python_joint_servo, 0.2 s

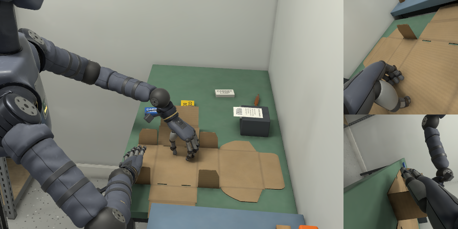R joints 46 40 -96 112 -12 -17 25, 404 30 814, 55 32 -77, -10 94 33, 30, tips 55 104 74, 27 143 97, 4 153 102, -18 145 97, -40 123 85. L joints 44 38 -61 90 55 -50 0, 566 132 818, 1 0 -100, -73 69 0, 41, tips 16 -19 125, 21 -75 126, 4 -75 125, -12 -76 122, -28 -77 110. Torso joints 723. Base. Camera 240 -1197 1785, 18 84 -50, 98 -20 2
right.servo_j([0.803, 0.692, -1.668, 1.952, -0.205, -0.296, 0.429])
right.gripper.move(0.030)
right.move_thumb(0.055, 0.104, 0.074)
right.move_index(0.027, 0.143, 0.097)
right.move_middle(0.004, 0.153, 0.102)
right.move_ring(-0.018, 0.145, 0.097)
right.move_little(-0.040, 0.123, 0.085)
left.servo_j([0.777, 0.668, -1.068, 1.569, 0.968, -0.874, 0.005])
left.gripper.move(0.041)
left.move_thumb(0.016, -0.019, 0.125)
left.move_index(0.021, -0.075, 0.126)
left.move_middle(0.004, -0.075, 0.125)
left.move_ring(-0.012, -0.076, 0.122)
left.move_little(-0.028, -0.077, 0.110)
torso.move(0.723)
base.move(0.000, 0.000, 0.000)

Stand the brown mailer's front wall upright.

right.servo_j([0.790, 0.677, -1.656, 1.895, -0.209, -0.256, 0.433])
right.move_index(0.027, 0.144, 0.097)
left.servo_j([0.758, 0.663, -1.079, 1.537, 0.969, -0.851, -0.018])
left.gripper.move(0.047)
left.move_thumb(0.013, -0.014, 0.126)
left.move_index(0.022, -0.076, 0.126)
left.move_little(-0.027, -0.077, 0.110)
torso.move(0.722)
